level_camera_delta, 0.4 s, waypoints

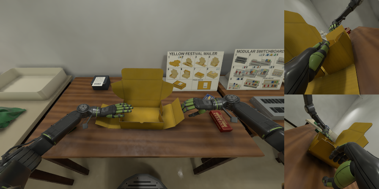R 263 512 356, -57 82 4, -82 -58 6, 48, tips 15 15 124, 21 78 126, 4 78 125, -13 79 121, -27 81 109. L -132 578 360, 60 80 0, -79 59 -18, 28, tips 48 -106 74, 27 -143 97, 4 -154 102, -18 -145 97, -40 -122 86. Base. Head 0 45. Camera 584, 0 71 71, 100 0 0

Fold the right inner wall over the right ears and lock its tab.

R456492509500499499501t500500500i500500500m500501500r500500500l500500500 L500517496498500503503t504504504i500500500m500500500r500500500l498504505
